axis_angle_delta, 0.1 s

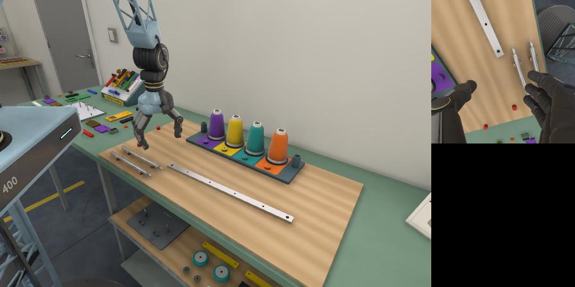R 360 372 109, -1 2 -100, -90 -44 0, 102, tips 0 -68 176, 30 58 178, 0 57 178, -30 58 178. Base. Camera 531 -416 526, 3 87 -49, 100 -3 2

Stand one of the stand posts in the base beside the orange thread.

position: -4.5 -2.9 -2.0; rotation: -0.06 -0.01 1.00 11.5; gripper: 8.4; thumb: 0.0 0.9 -0.1; index: 0.0 -1.1 0.0; middle: 0.0 -1.1 0.0; ring: 0.0 -1.1 0.0
base: 0.0 0.0 0.0
